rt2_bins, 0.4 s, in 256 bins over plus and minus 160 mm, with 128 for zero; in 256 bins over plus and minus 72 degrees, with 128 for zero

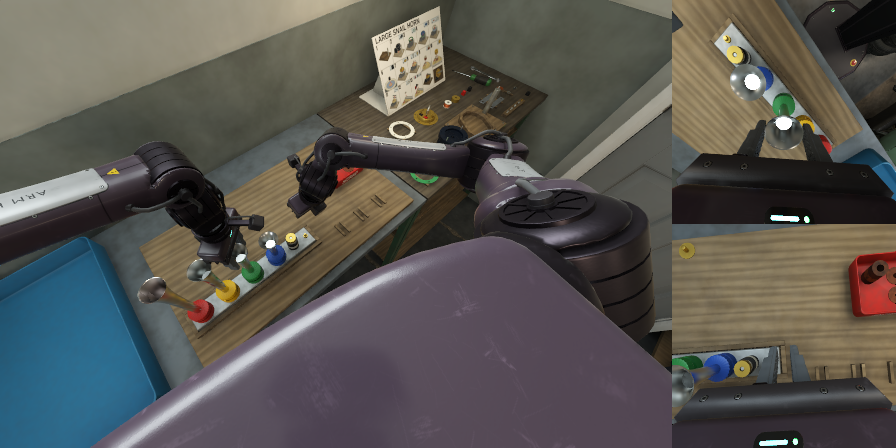R 496 -187 142, 37 5 -93, 14 -99 0, 16. L 440 26 191, -1 0 -100, -80 61 0, 51. Camera 112 -39 751, 41 -27 -87, -55 -83 0

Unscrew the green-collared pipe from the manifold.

0 128 128 128 128 128 128 217 128 128 128 128 128 213 160
